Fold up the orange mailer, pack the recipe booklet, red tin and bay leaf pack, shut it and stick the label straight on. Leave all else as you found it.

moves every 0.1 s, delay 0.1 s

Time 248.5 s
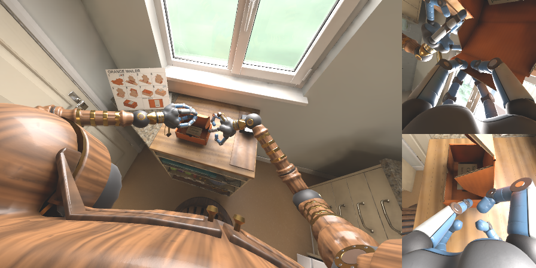C556 R514681373429566525567553552015t500500679i534500632m500534632r465500632e609655263 L486645376584539538452586518015t500519680i518500679m504485678r482500679e345563315

L499496493484501506500t500496498m500503499
L499497493485501505500i500500499m499501499
L499498494486501505500m499500500
L499499494486501505500m499499500
Rt500505498 L499499494485501505500t500502500m498498501
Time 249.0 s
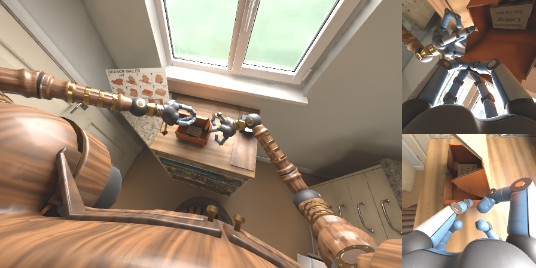C556 R514681373429566525567553552015t500500679i534500632m500534632r465500632e609655263 L485644372579557524443582494010t500515678i517500678m502486677r482500679e353541325

L499499494485500505500t500502501m498497502e515477512
L500499495485500505500t500502501m498497502e513483511
Rt500504498 L499500495485500505500e510490509
L499500494485501505500r500500499e509495509
L499499495485501505500e508499509
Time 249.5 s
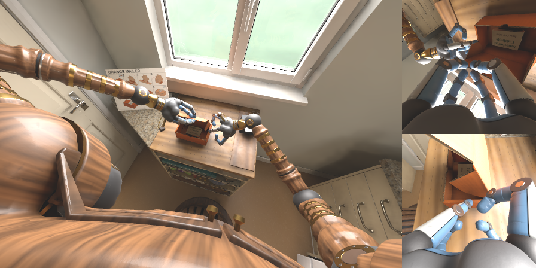C556 R514681373429566525567553552015t500500679i534500632m500534632r465500632e608655263 L484645369573568506436571471015t500518679i518500678m500483679r482500679e359533329

Rt500505497 L500499495485501505500e506504509
L500499495486500506500e504508508
L500499494486500505500r501501500e503510508
Rt500504498 L499500494486500505500e502513508
Rt500503498 L499502495491501503500e499517505
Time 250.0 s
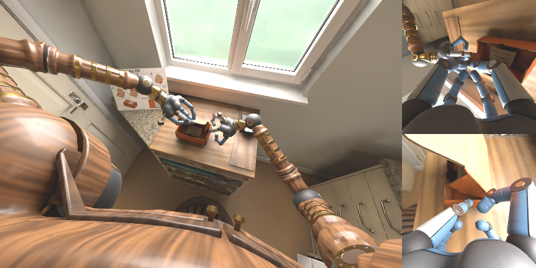C556 R514681373429566525567553552014t500500679i534500632m500534632r465500632e608655263 L483645366566574486430555454015t500518679i518500678m500483679r482500679e361536333

L500505496501501500500e492516497
L500506497509500497500r500501500e492509493
L500505496511500496500
L500505495511500497500
L499506495510500497500r499501501
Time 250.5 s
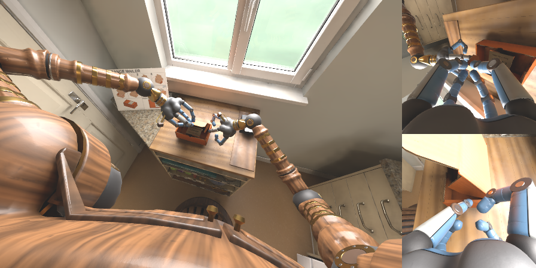C556 R514681373429566525567553552015t500500679i534500632m500534632r465500632e608655263 L483647364568573491431559459015t500518679i518500678m500483679r483500678e357540329

L499506496510500496500
L499507495510499496500
Rt500503498 L499507495511499497500r498501501
L499507495511500497500
L500505496508500498500
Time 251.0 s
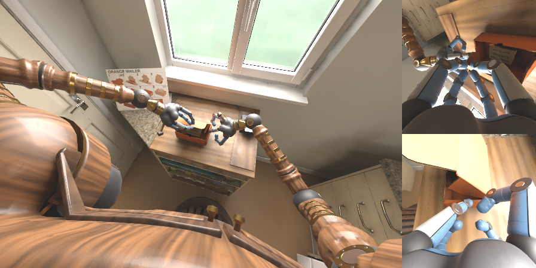C556 R514681373429566525567553552015t500500679i534500632m500534632r465500632e609655263 L482651362573569505435571471015t500518679i518500678m500483679r483499679e353542325

hold
Rt500503498 L501501499r497502501
hold
hold
hold
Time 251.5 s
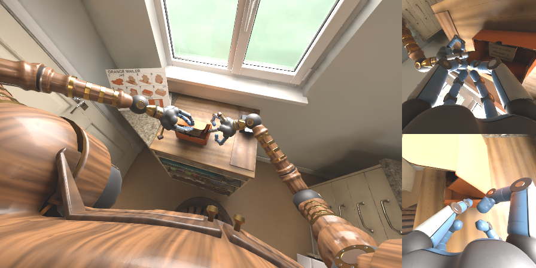C556 R514681373429566525567553552016t500499679i534500632m500534632r465500632e608655263 L482652362574567509436573475015t500518679i518500678m500483679r483499678e354541325

L501503499505500498500
Rt500504498 L501506498510500497500
L501508497512500496500
L501509498514500496500e507499510
L500511497515500495500r497503501e506506510
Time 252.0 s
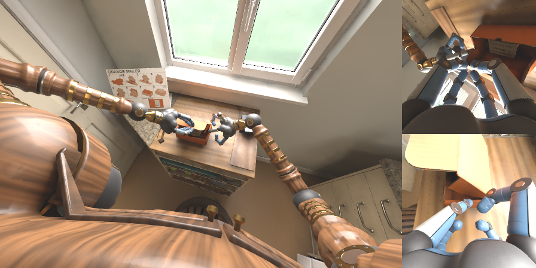C556 R514681373429566525567553552015t500500679i534500632m500534632r465500632e609655264 L482655361577560519441580488015t500518679i518500678m500483679r482499679e355540327

L500512497515500495500e499519504
L500513497515499495500r497504502e489535494
L500513498515499495500e481545484
L500515498515500496500e478556474
Rt500504498 L501516499514500496500e478564465
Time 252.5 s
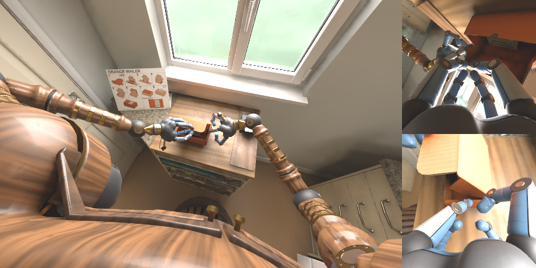C556 R514681373429566525567553552015t500500679i534500632m500534632r465500632e609655264 L481661361582545534449585512015t500518679i518500678m500483679r482499679e348559321

L501517501514499495500e480567459
L502518503513499495500e488561464
L503519505509500497500r497505502e498543482
L504517506t500500499
L503511505
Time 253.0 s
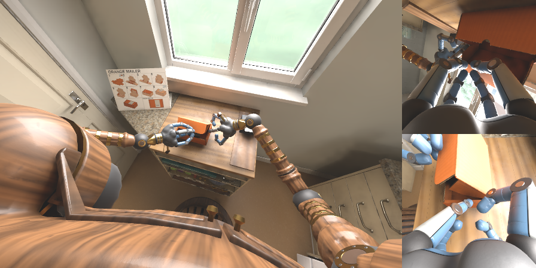C556 R514681373429566525567553552015t500500679i534500632m500534632r465500632e609655264 L483669363585532542455585527016t500518679i518500678m500483679r482500679e344585308

Lr497504501
hold
hold
L500496499497500502500
L500491498492500503500t500500501r496503502
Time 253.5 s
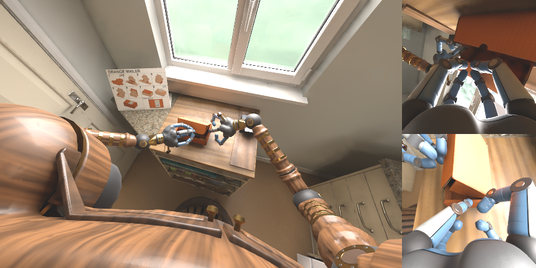C556 R514681373429566525567553552015t500500679i534500632m500534632r465500632e609655264 L482670363585534541454585526016t500518678i518500678m500483679r483501679e343584308

L500486498488500504500
L500483498485500505500
L501482498483500506500r496502501
L502481500482500506500r497501501
L502481503482500506500
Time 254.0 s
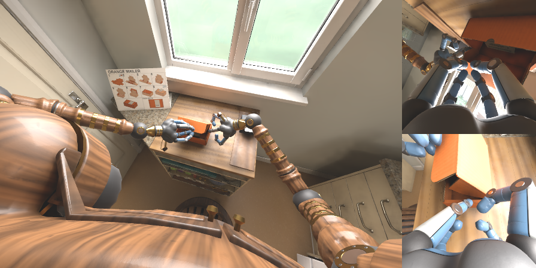C556 R514681373429566525567553552015t500500679i534500632m500534632r465500632e608655264 L482662362580552529446584501016t500518679i518500678m500483679r481502679e349557322

L502482505482500506500r498500501
Rt500503498 L503483506483500506500
L503483506483501506500r499500501
L503485505484501505500r499499500
L503487504487500504500r500499500
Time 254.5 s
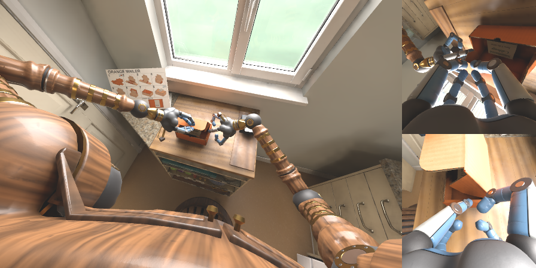C556 R514681373429566525567553552016t500499679i534500632m500534632r465500632e608655263 L482653364574567510437574476016t500518679i518500678m500483679r480501680e356539329

L501492502493500502500
Rt500504498 L501497500r501500500
Lr501500500
L501500499500500500500
Lr501500499
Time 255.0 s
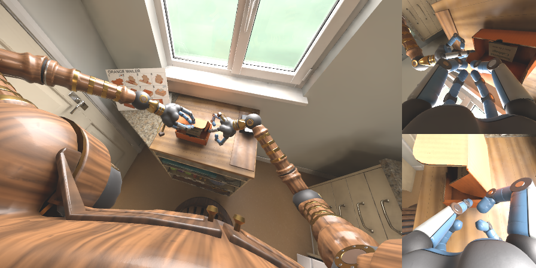C556 R514681373429566525567553552015t500500679i534500632m500534632r465500632e609655263 L483652365573569506435571471016t500518679i518500678m500483679r481500680e358537329

L501499500499500501500t500502499i503500500m500497500r498500499
L503492503496500503500t500508499i508500500m500491500r492500499
L505485506492500505500t500513500i514500501m500486500r484500500
L506482508489500507500t500517500i517500500m500482500r482500500e515485511
L507480508488500508500t500518501i519500501m500481501r481500501e513489510
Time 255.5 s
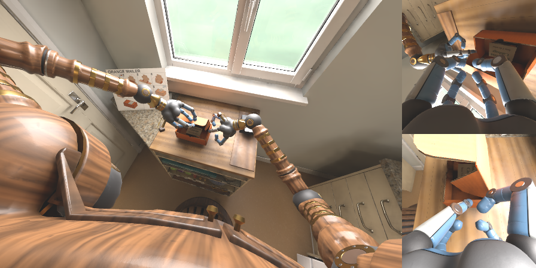C556 R514681373429566525567553552015t500500679i534500632m500534632r465500632e608655263 L484647367568574498431562464040t500530679i529500679m500471678r469500678e362531332

L506480508489499508500t500518500i519500500m500481500r482500500e513492510
L506480508489499507500m500486500e513495511
L506481508489500507500m500492500r493500500e511501512
L507483509489500506500e510508514
L510491516490500505500e508523518
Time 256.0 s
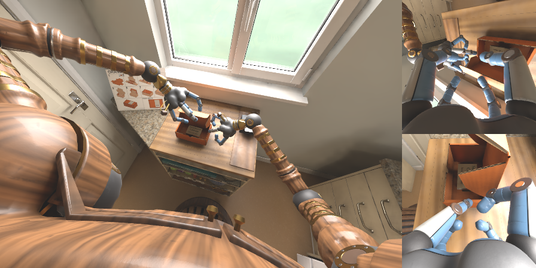C556 R514681373429566525567553552015t500500679i534500632m500534632r465500632e608655263 L486637371557580482424543451077t500548679i548500679m500452679r452500678e368528337

L513499525490500504500e515531526
L517504537487500504500e530531536
L521504545485500505500e544528542
L522503544486500505500e547532540
L519503536488500504500e539536531
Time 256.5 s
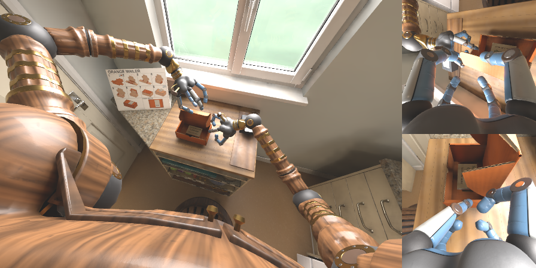C557 R514681372429566525567553552015t500499679i534500632m500534632r465500632e608655263 L495637390550578462421523443077t500549679i548500679m500452679r452500679e385544355

L511502520493500502500e523524517
Le510510507
hold
Rt500504497
hold
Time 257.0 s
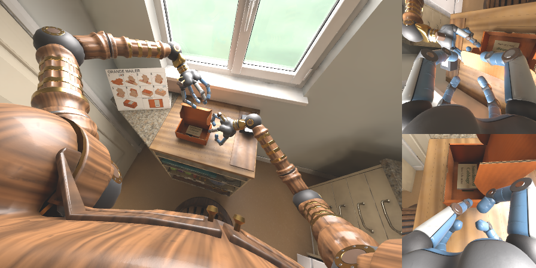C557 R514681372429566525567553552015t500500679i534500632m500534632r465500632e608655263 L498637395548576457421518442077t500549679i548500679m500452679r452500679e390550359

hold
Rt500504498 L501501500
Rt500505497 L501502501
L501501500
Rt500505497
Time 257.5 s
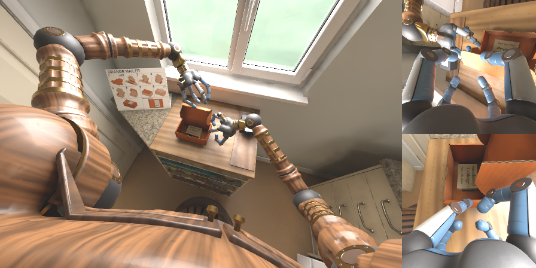C557 R513681372429566525567553552016t500499679i534500632m500534632r465500632e608655263 L498638396548576457421518442077t500549679i548500679m500452679r452500679e390550359

Rt500506497
Lt500500501
L502499504
L504498512501500500500
L504504513
L503513506
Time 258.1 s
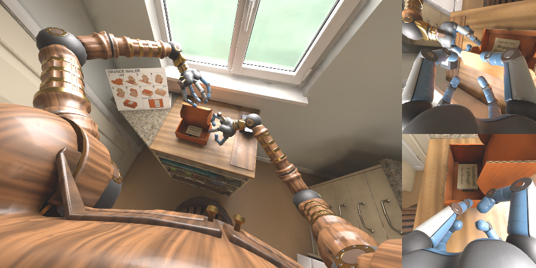C556 R513681373429566525567553552015t500500679i534500632m500534632r465500632e608655263 L499637399548577458421518442077t500548679i548500679m500452679r452500679e393552361

L499517494e503508503
Rt500505497 L495514482
L492511474501500500500t500500499
L491512472r496502502
L492516472r492504504e487505493
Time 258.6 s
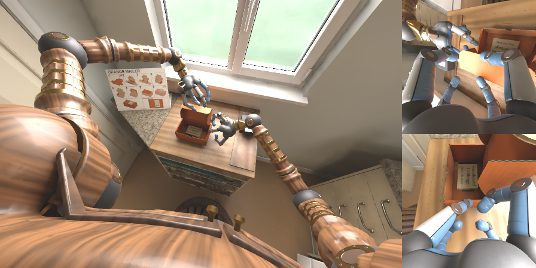C556 R513681373429566525567553552014t500500678i534500632m500534632r465500632e608655263 L497644393548577459421518442078t500550679i548500679m500452679r460496675e387553358

L493520474r487505506e489507494
L493523475t500495499r481506508e489510494
L493525477501502499500t500492498r474507510e489512494
L494524480504502498500t500493498i499500500m500501500r480509510e488511493
Rt500503499 L496519482505502497500t500489497i494500499m500506499r499509503e486508491
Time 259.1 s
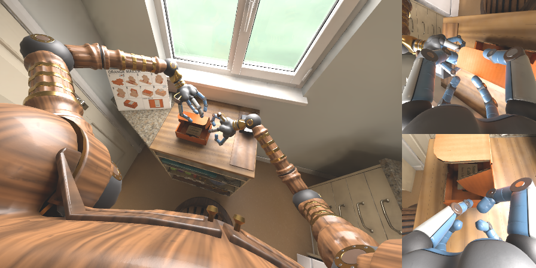C556 R513682373429566525567553552014t500501678i534500632m500535632r465500632e608655264 L492653380549578461421520442087t500558681i548500679m500452679r455490677e379554354

L497511486504501498500t500486496i490500497m500511497r513511497
L498506491t500480495i485500495m500516495r519511495
Rt500503498 Li487500496r519512495
Lt500482495i493500498m500506498r517513496
Rt500502499 Lt500487496i501500501m500498501r512515498
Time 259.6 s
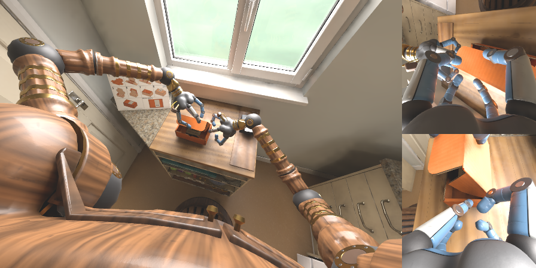C557 R514681372429566524567553552014t500501679i534500632m500535632r465500632e608655263 L491656376551579466422526443069t500556680i533500674m500467674r457485677e376553350

Rt500502499 Lt500490497i507500502m500493502r508515499
Lt500492498i509500503m500491503r505515501
Rt500501499 L503498498496502500500t500492498i508500502m500492502r504509500
Rt500500499 L504493501492502500500t500495498i511500502m500490502r498508501
L504488505488502500500t500498499i514500502m500486502r492508501
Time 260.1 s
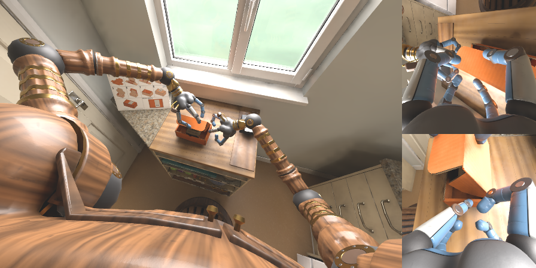C556 R514681372429566524567553552014t500501679i534500632m500535632r465500632e608655263 L491655376551578464422525443079t500557680i541500677m500459677r455485678e377555351

L505484508485502500500t500500499i514500502m500486502r490508501
Rt500502499 L507484512484501501500t500499499m500490501r490509501
L508488516484501503500r492508500e529522520
Rt500503499 L509491519484501505500t500497499r495509500e532529519
Re498499501 L509494521484500506500t500496499r497510500e536532519
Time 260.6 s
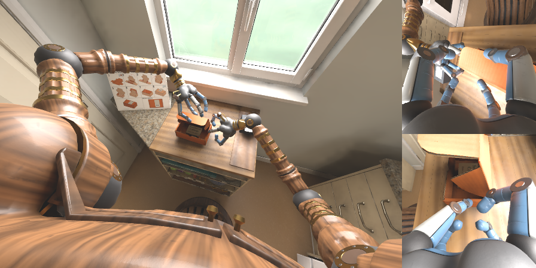C556 R514681372429566525567553552015t500500679i534500632m500535632r465500632e608655263 L493647382547568443420506441096t500559679i556500679m500444679r443492678e388564359

Rt500502499 L510495522484500505500t500497499i498500499m500502499r499511500e540531518
L510496523485500505500t500494499i493500499m500507499r506508500e544531517
R499504498t500502499 L509499521486500505500t500490498i489500498m500511498r512505499e546527516
R499499498500502499500 L508500519489500504500t500486497i485500497m500515497r517504497e545519514
R497495498500503499500 L506500512492500503500t500488497i490500497m500510497r515505497
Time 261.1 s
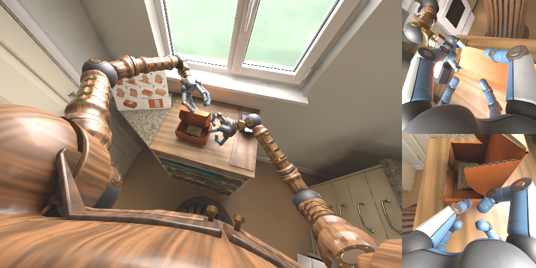C557 R514681372429566525568553551015t500500679i534500632m500535632r465500632e608655262 L498645394542554427421482442089t500559679i549500678m500451678r443495678e409577366

R495492499 L503499503t500492498i498500499m500501499r508506498
R495492499 Lt500495499i505500501m500494501r501507500
Rt500499501 L500499497t500497499i508500502m500492502r498507501
Rt500498501 Lt500498500i508500502m500493502r497507501
Li506500502m500494502r497507502
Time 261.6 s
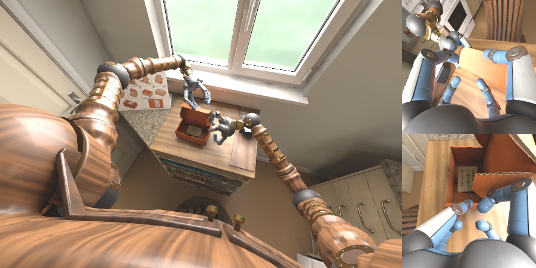C557 R512679372431567526569552550014t500501678i534500632m500535632r465500632e608655263 L499645396541551424421478443086t500558679i547500677m500452677r449493677e412579367

Lt500498500i505500501r496506501
Lm500497500r496505501
Lt500498499m500498500r495505501
R501501498 Li502500500m500498500
R501506498500501500500
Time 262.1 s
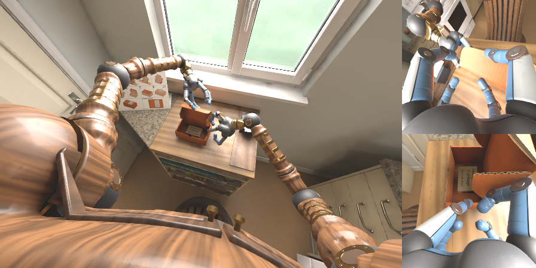C557 R512680372431567526569552550015t500500679i534500632m500535632r465500632e607655262 L499645396541551424421478443094t500560679i553500678m500447678r446496678e412579367

R502509499 L499502493502502500500t500496499i499500500m500501500r499504500
R502509499 L496504482505503501500t500493499i494500499m500505499r503504500
R502509499 L493505476508503500500t500490498i491500498m500508498r506504499
Rt500503498 L492506475510502497500t500489498i491500498m500509498r507505499e468493489
Rt500504498 L492506477511501495500i495500499m500505499r505506500e469493489
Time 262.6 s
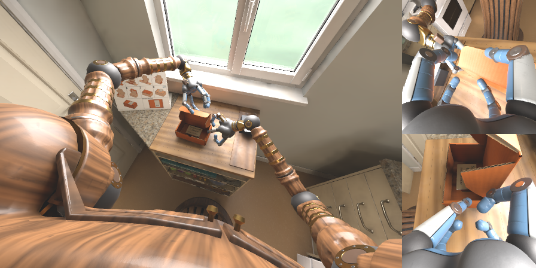C557 R513682373430566527569553549018t500497680i534500632m500535632r465500632e606657261 L496647388539560430419486443089t500561679i546500677m500453677r449492676e401575364

Rt500505497 L493506479510501495500t500491498i501500500m500500501r502508501
Rt500506497 L494506481510501495500t500492499i504500501m500496501r499508502
L494507482511501495500t500494499i506500501m500495501r497509502
Rt500507496 L495508483511501495500t500494499i505500501m500495501r496509502
L495509483511501495500t500494499i505500501m500495501r495508503e478501486
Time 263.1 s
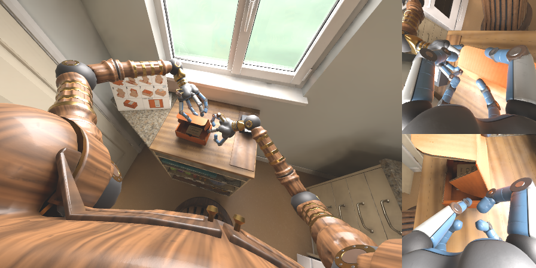C556 R513682373430566527569553549018t500497680i534500632m500535632r465500632e607657261 L493651379544570445419505442093t500562680i550500678m500450678r450492676e383573355

Rt500508496 L495509485510501495500i502500501m500497501
Rt500508496 L496508487509501496500t500491499i498500500m500502500r499508502
Rt500508495 L497506491506501497500t500489498i495500499m500505499r501508501
Rt500508495 L499504496
Rt500508495 Lt500490498i498500499m500502499r500508501
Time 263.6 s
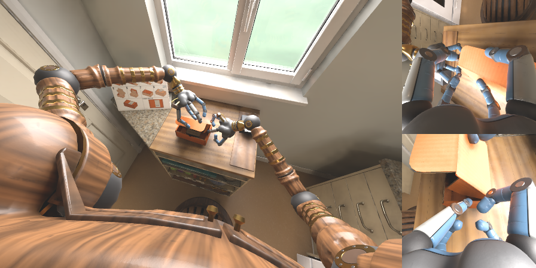C556 R513682373430566527569553549017t500498680i534500632m500535632r465500632e607657262 L491654375549575455420519443091t500562680i548500677m500452678r450492676e374573349

Rt500509495 Lt500492498i501500500m500498500r498508501
Lt500493499i503500501m500496501r497508502
Li504500501m500496501r496508502
Rt500510494
L500502500498501500500t500487497i494500498m500507498r504508500
Rt500511494 L499503502495501500500t500479495i482500494m500519494r515508497
L497505505492500500500t500471491i472500489m500529489r526508492
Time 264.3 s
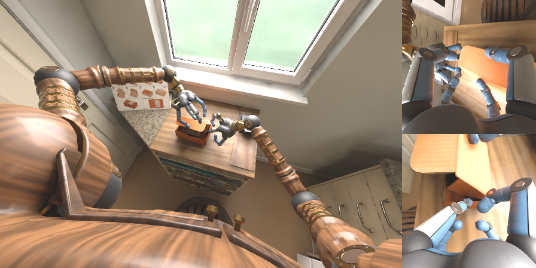C556 R513682373430566527569553549016t500498680i534500632m500535632r465500632e607657262 L491654375549574454420518443091t500562680i548500677m500452677r450491676e375574349

Rt500511494 L497506506490500500500
L497506505490501500500i488500496m500512496r520514495e515511510
Rt500510494 L497505505490502501500t500479493i498500500m500501500r510517499
L496505503496502500500
Rt500510494 L495506500505502498500
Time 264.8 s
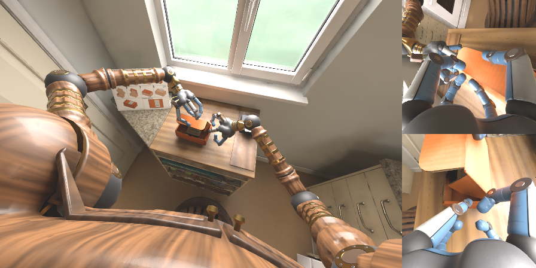C557 R512682373430566527569553549016t500498680i534500632m500535632r465500632e606657262 L490655377551566445422509438058t500553678i524500669m500476669r471481667e377579351

Rt500511493 L494505497510503497500i501500501m500499501r500519504
L494505497510503497500
Rt500512492 L494505498511503497500e489500491
L495506497513502496500e486499488
Rt500512492 L494506496516502496500
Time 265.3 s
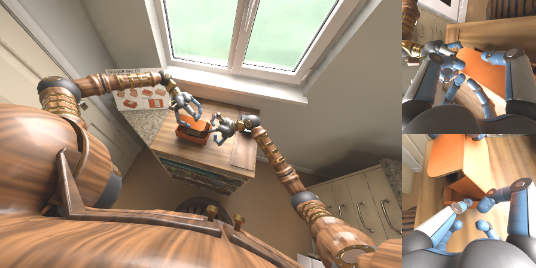C556 R512681373430566527569553549016t500498679i534500632m500535632r465500632e606657262 L489658377557571458423527442057t500551678i525500670m500474670r475481666e368580343

L494506496517502496500
L494506496517501495500
Rt500513491 L494507497517501495500e482505479
Rt500514491 L495507497516501496500
L495506497514501497500
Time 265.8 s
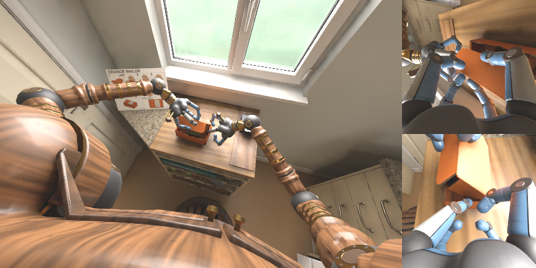C556 R512682373430566527569553549016t500499679i534500632m500535632r465500632e607657262 L488661375565573480428552455057t500550678i525500670m500473670r475482668e358583331

Rt500514491 L496504497510501498500
Rt500515491
hold
L498501502
Rt500514491
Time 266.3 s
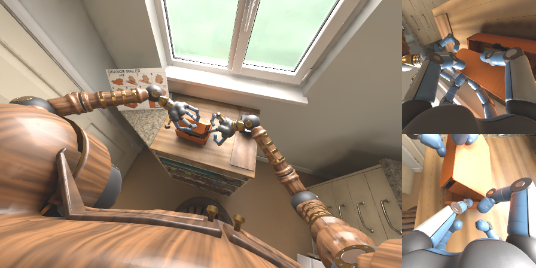C556 R512682373430566527569553549015t500499679i534500632m500535632r465500632e607657262 L487662374568572488430560461057t500549677i525500670m499473671r474483668e355585327

hold
hold
L498499503496501503500
L498497505492502505500
L498496506488502507500
Rt500515491 L498496506487502508500e520487527
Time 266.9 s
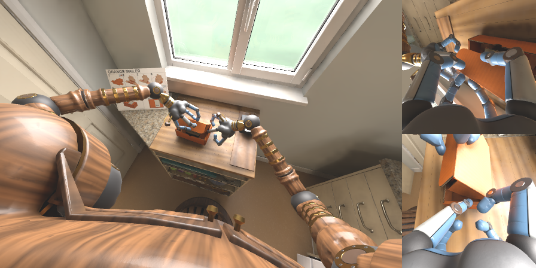C556 R512682373430566527569553549015t500499679i534500632m500535632r465500632e607657262 L488661375565573479427553456057t500549677i525500670m499473671r473482668e358584332

L498497506486502508500e521487527
Rt500515490 L498497505485502508500e522489526
Rt500515490 L498497505486502508500e524491526
L498498505486502508500e524491525
L498498504485502508500
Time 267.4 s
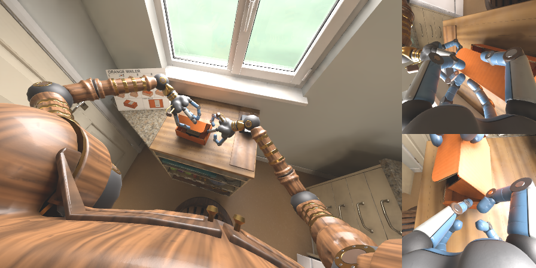C556 R512682373430566527569553549015t500500679i534500632m500535632r465500632e606657262 L488660376558571460423532445057t500550678i525500670m500474670r474480667e368581343

L499498504485503508500
L499498504487503508500
L499498503489503507500
Rt500514491 L498499502
hold
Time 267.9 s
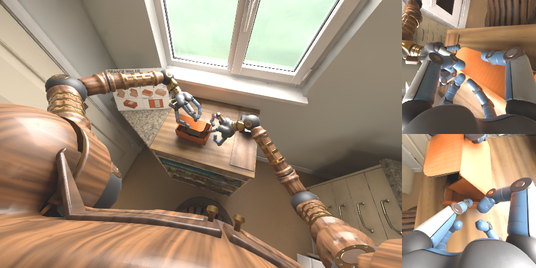C556 R512682373430566527569553549015t500499679i534500632m500535632r465500632e606657262 L488658377552566446421514441058t500552678i525500670m500474670r475479666e376581349

hold
L498500502494503504500
L499499503489503506500e525499518
L499499504488504507500
L499500503488504507500
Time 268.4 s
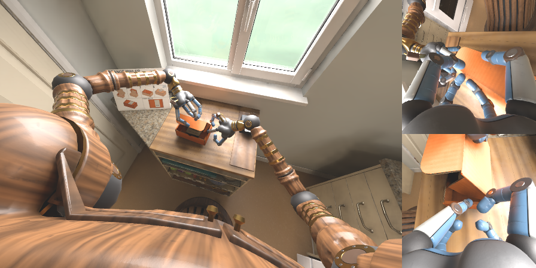C556 R512682373430566527569553549015t500499679i534500632m500535632r465500632e606657262 L488657378548562439420503440059t500552678i525500670m500474670r475478665e382580353

hold
L498501500496503503500
hold
hold
hold
L498500497501504500500t500483494i503500501m500498501r495517506
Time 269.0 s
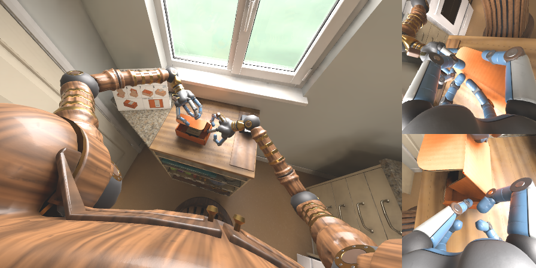C556 R512682373430566527569553549015t500499679i534500632m500535632r465500632e606657262 L488657378547560435420498440060t500553679i525500670m500474670r476477665e384581355

L498498496504504499500t500493497i516500506m500485505r485516510
L499497495505503498500t500504499i531500508m500470508r471516512e497495499
Rt500514492 L499497496506502498500t500509500i533500507m500467507r466516511e495494498
L499498497506502498500t500507500i523500504r463516510e494495497
Rt500513492 L499498498507502498500r466514507
